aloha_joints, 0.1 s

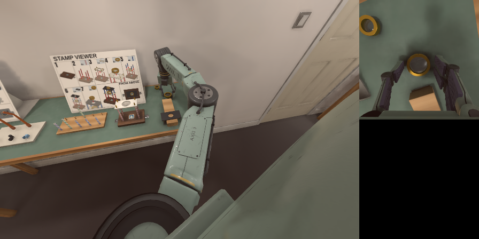R joints 58 97 -91 55 91 -87 -141, 827 -363 26, 10 -10 -99, -67 -75 0, 65. Torso joints 586. Base. Camera 222 -44 514, 56 -38 -74, -56 -83 0
[1.015, 1.687, -1.583, 0.958, 1.582, -1.519, -2.468, 0.54, 0.586, 0.000, 0.000, 0.000]

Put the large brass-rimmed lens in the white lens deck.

[1.016, 1.687, -1.583, 0.959, 1.582, -1.519, -2.468, 0.21, 0.586, 0.000, 0.000, 0.000]
